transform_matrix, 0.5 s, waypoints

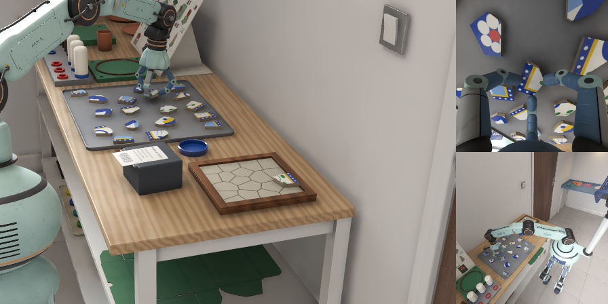R 377 -527 23, 0 11 -99, -88 -47 -6, 40, tips 0 -28 133, 24 14 133, -25 15 133. Base. Camera -1663 16 813, 84 -33 -42, -35 -94 4
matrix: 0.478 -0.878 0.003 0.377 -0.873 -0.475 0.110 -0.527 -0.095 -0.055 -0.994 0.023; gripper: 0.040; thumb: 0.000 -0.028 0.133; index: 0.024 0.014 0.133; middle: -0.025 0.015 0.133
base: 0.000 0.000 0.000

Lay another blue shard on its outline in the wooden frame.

matrix: 0.889 -0.457 -0.016 0.211 -0.455 -0.888 0.068 -0.566 -0.045 -0.053 -0.998 0.046; gripper: 0.025; thumb: 0.000 -0.023 0.130; index: 0.019 0.011 0.131; middle: -0.019 0.012 0.130
